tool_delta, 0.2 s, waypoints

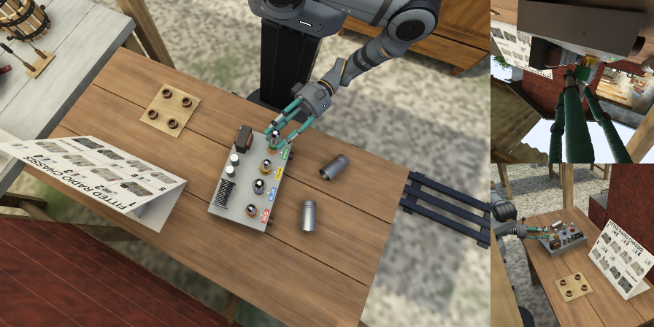R 55 687 294, -74 15 -66, 44 85 -30, 51. Base. Camera 820, -4 95 30, 100 4 0

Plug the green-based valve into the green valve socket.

R501502501499499500488 B500500500
